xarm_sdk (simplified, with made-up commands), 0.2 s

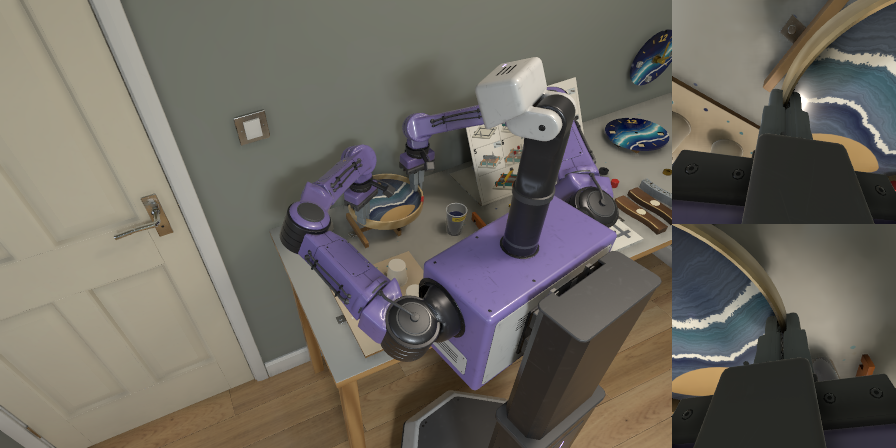R 563 -190 915, 0 0 -100, -12 -99 0, 7. L 543 27 915, 0 0 -100, 30 -95 0, 5. Base. Camera -301 558 1842, 65 -34 -69, -54 -84 -10
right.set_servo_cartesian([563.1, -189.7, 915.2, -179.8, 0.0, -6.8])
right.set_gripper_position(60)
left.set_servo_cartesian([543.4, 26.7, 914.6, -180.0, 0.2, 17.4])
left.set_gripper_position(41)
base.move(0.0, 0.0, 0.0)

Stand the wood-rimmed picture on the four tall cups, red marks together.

right.set_servo_cartesian([563.6, -190.7, 954.0, -179.9, -0.1, -7.3])
right.set_gripper_position(0)
left.set_servo_cartesian([543.2, 27.6, 953.4, -180.1, 0.1, 17.7])
left.set_gripper_position(3)
